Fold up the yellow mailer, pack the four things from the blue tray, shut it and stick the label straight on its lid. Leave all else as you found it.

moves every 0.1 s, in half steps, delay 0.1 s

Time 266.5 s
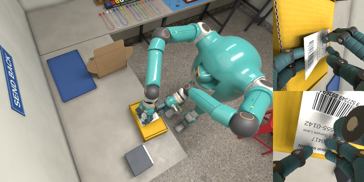C561 R520718318489597477572492431019t500482645i512519647m488518647e537643403 L539714327428561467445421475031t500521645i512473646m488473647e608639288

Rt500493503 L551486485506502486500i500506500m500502499
L553474445509500478500i500504499m500504500
Ri500500501 L551468420512500472500m500505500e612458438
R496518504 L549468412512500469500i500502499
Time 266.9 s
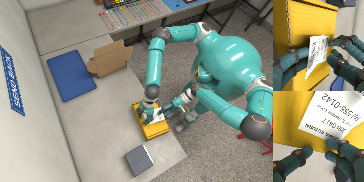C561 R520718318489597476572491431019t500483645i512520647m488518647e537643403 L551710320435570471436429471027t500522645i512479647m488476646e624632278

Ri500499500 L546468415512500469500
L546468415512498469500
Rt500492502i500499499 L536476433511500476500
Rt500492503i500498499 L517490468i500499500
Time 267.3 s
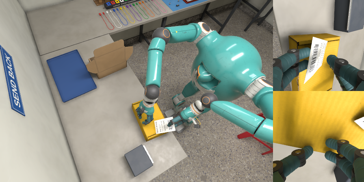C561 R520718318489597476572491431019t500482645i512520647m488518647e537643403 L562703303452585478423447465025t500522645i512481646m488479646e646629270

hold
Rt500491503
hold
Rt500489503 Li500499500
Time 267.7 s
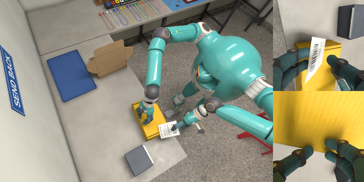C561 R520718318489597477572492431018t500483645i512518647m488518647e537643403 L563703301454586480421450465026t500522645i512480646m488479646e647629270

hold
Rt500489503 L497500497
hold
Rt500488504
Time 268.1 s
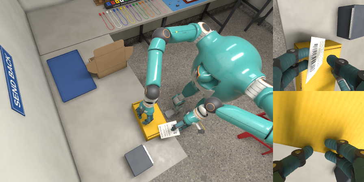C561 R520718318489597477572492431018t500483645i512518647m488518647e538643403 L563703300454586480421450465026t500522645i512479646m488479646e647629270

hold
hold
R497506503t500488504 Lt500496500i500499500m500505500
R499494501500500500500
R497476500t500489503 Lt500496500m500505500
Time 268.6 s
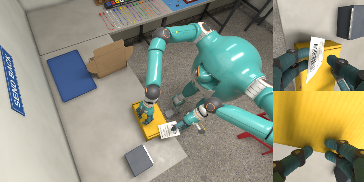C561 R520717318489597477572492431022t500479647i512518647m488518647e538643403 L563703300454586480421450465024t500521645i512479646m488481647e647629270

R496458507t500494501 Lt500496500m500505500
R486454538t500506498 Lt500496500m500505500
R474462571501500499500t500509497e481468570 Lt500496500m500505500
R465468588t500509497e480468581 L499502501t500496500m500505500e498494504
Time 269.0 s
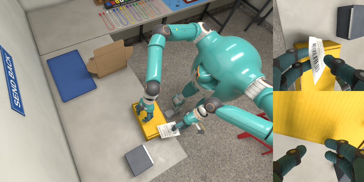C561 R518709324489597477572492431027t500474648i512518647m488518647e535637412 L563703300454586480421450465016t500516645i512478646m488486647e647629270

R466470584e485472577 Lt500496500m500505500
R479480553 Lt500496500m500505500
Lt500496500m500505500
Lt500496500m500505500
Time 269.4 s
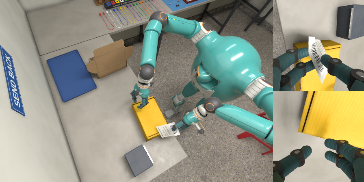C561 R512704338489597477572492431021t500480645i512518647m488518647e533633423 L563703301454586480421450465009t500511645i512478646m488492647e647628271

Lt500496500
R500502500 Lt500496500
Lt500498499i500503500m500502499
R501502501 L501502501t500493496i500507498m500507496
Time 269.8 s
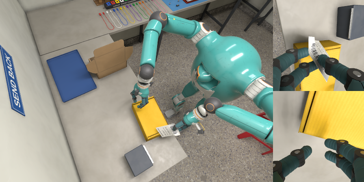C561 R512704337489597477572492431020t500480645i512518647m488518647e533633422 L563703300454586480421450465003t500507645i512478646m488495647e647628271

L501502501t500488493i500512496m500511494
R499502501
Lt500488494m500511495
Lt500493497i500503500m500508497
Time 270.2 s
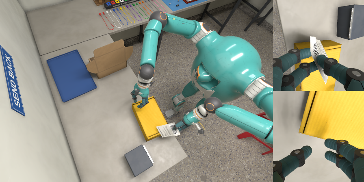C561 R512705338489597477572492431020t500480645i512518647m488518647e533634423 L563703301454586480421450465000t500505644i512483645m488497646e647628271

hold
L488496514497500506500
L468490539491500520500t500492496i500505498m500509496
L453486555486500529500
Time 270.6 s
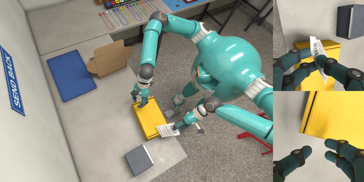C561 R512705338489597477572492431020t500480645i512518647m488518647e533634423 L561702302451584478423446466000t500505644i512483646m488497646e643628272

L447484561486500532500e428492532
R503502492 L449490559489500529500t500491496e422496540
R508506479 L452498557489500527500m500510496e421502541
R511512471 L455514551492500521500i500505499
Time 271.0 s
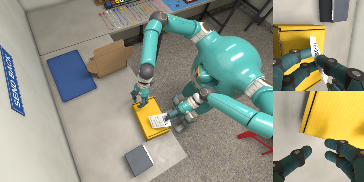C561 R513705337489597477572492431020t500480645i512518647m488518647e534634421 L549699315434569470437428472000t500505644i512483645m488497646e626627280

R512510466 L457532548495500515500t500490495m500510495
R511512468 L463548540i500506499m500511495
R512510469 L468552530t500489494i500506498e445536529
R512510469 L474548519t500492496i500505499m500510495e458532523
